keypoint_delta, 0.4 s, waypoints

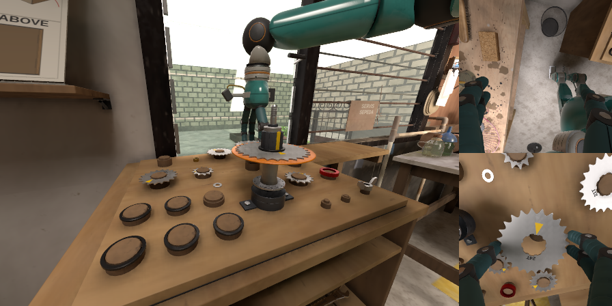R 65 87 411, 0 100 2, -17 -2 99, 93, tips 0 -58 146, 12 53 147, -12 53 147. L -419 -181 -101, 0 100 0, 87 0 50, 126, tips 0 75 145, 12 -74 147, -12 -74 147. Base. Head -30 16. Camera 180, 0 27 96, 100 0 0

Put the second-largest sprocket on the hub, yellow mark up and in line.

R497405478562494536452506441t500507500i500494500m500495500 L500500500 B500500500
